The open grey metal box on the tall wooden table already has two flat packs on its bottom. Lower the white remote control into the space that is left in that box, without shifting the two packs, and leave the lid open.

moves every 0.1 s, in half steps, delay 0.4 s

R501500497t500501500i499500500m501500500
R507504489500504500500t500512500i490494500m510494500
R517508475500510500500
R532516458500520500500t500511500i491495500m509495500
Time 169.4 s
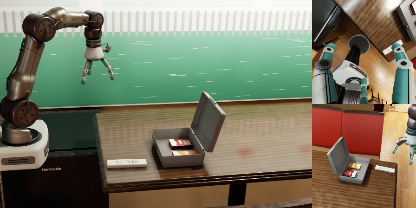C521 R443634665501600501545500411119t500431623i559534623m441534623e402578623

R547528440500528500500t500507499i491495499m509495499
R558540428500534500500t500506500i491495500m509495500
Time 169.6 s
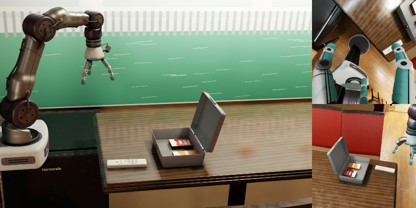C521 R443634664501600501545500411119t500432623i559534623m441534623e403578623

R566550419500538500500t500505500i497498500m503498500
R569560416500542500500t500505500i496498500m504498500
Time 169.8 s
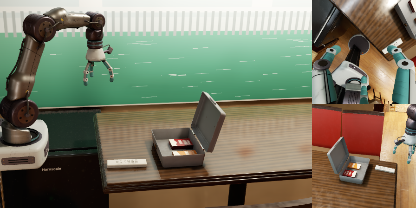C521 R447636660501600501538500408100t500443623i549529624m451529624e403578622

R567566416500542500500t500499500
R563572418500540500500t500506501i484491499m516491499
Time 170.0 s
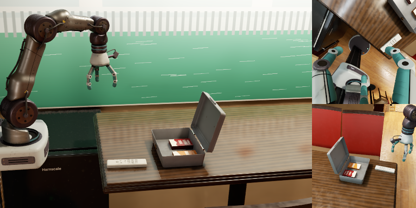C521 R453640653501600501527500404090t500447623i545526623m455526623e405578620

R562578420500540500500t500502500i498499500m502499500
R557584426500540500500t500504500i495497500m505497500
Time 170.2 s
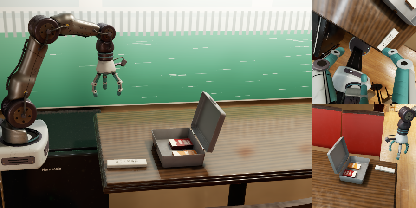C521 R458644647501600500516500401087t500449623i543525623m457525623e407578619

R554588433500538500500t500501499i506503500m494503500
R544590443500534500500
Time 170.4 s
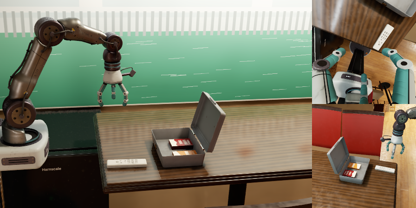C521 R465651639501600500501500400084t500450623i541524623m459524623e412580617

R533586455500528500500
R520576470501522497500
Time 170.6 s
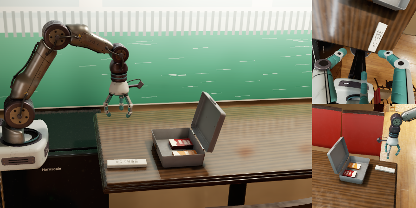C521 R471660631500600500487500401072t500453624i535520623m465520623e418582616

R509560484501516497500
R504536492
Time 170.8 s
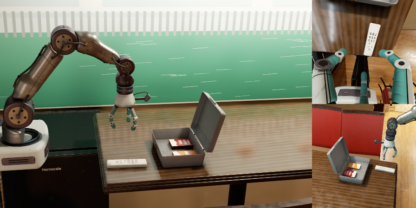C521 R477671623499600500471500404076t500454623i538522623m462522623e428588613

R501516496500502500500
hold
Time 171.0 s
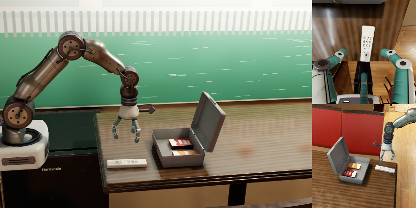C521 R480680620499600500463500407078t500454623i540523623m460523623e433592613

hold
hold
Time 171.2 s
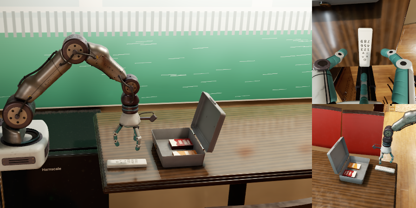C521 R480684619500600500460500408079t500454623i540523623m460523623e434593612

hold
R497498497
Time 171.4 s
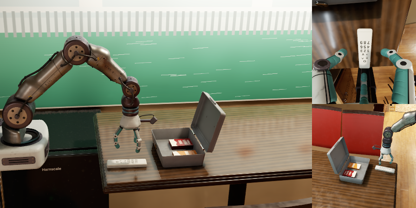C521 R481685619500600500460500408079t500454623i540523623m460523623e435594612

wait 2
R496498495
R485500494
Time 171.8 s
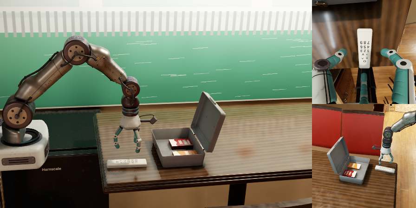C521 R481685619500600500460500408079t500454623i540523623m460523623e435594612

R472504492
R457506491
R446510491
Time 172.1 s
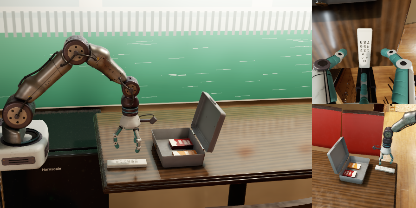C521 R480685619500600500460500408079t500454623i540523623m460523623e435594612

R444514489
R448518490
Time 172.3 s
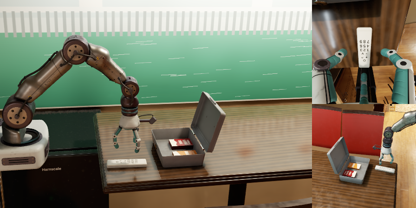C521 R479685619500600500460500408079t500454623i540523623m460523623e434593612

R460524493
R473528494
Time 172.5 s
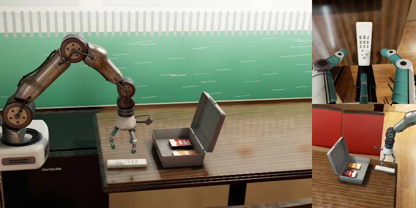C521 R475686618500600500460500408079t500454623i540523623m460523623e432591612

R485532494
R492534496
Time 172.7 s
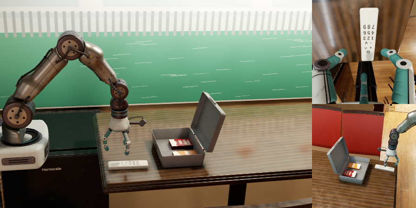C521 R469687617500600500460500408079t500454623i540523623m460523623e430589612

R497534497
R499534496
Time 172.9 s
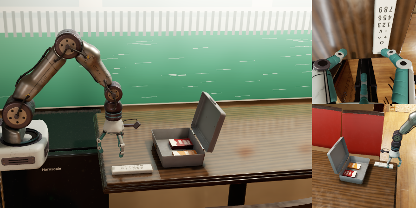C521 R465690617500600500460500408079t500454623i540523623m460523623e429588611

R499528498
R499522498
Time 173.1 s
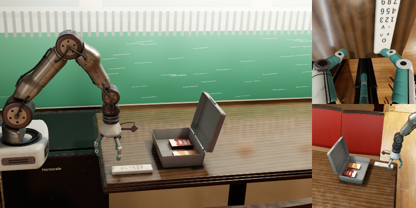C521 R463694616500600500460500408079t500454623i540523623m460523623e431590612

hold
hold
